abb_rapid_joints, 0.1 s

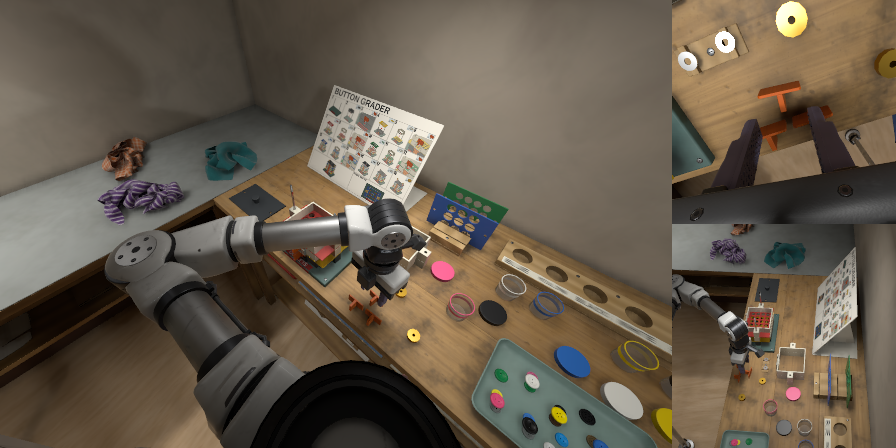R joints -67 87 88 142 90 93 -34, 541 -23 64, 0 0 -100, -66 -75 0, 42. Torso joints 602. Base. Head 10 47. Camera 248 13 593, 67 11 -73, 17 -99 0
MoveAbsJ [-66.7,87.2,87.8,141.8,89.9,93.4,-34.0], vmax, fine, tool0;
g_MoveTo 42.3;
Set_torso [601.6];
Set_base [0.0,0.0,0.0];
Set_head [9.7,47.1];

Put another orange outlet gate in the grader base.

MoveAbsJ [-66.7,86.6,89.5,141.7,91.5,92.8,-33.8], vmax, fine, tool0;
g_MoveTo 26.3;
Set_head [9.8,47.0];
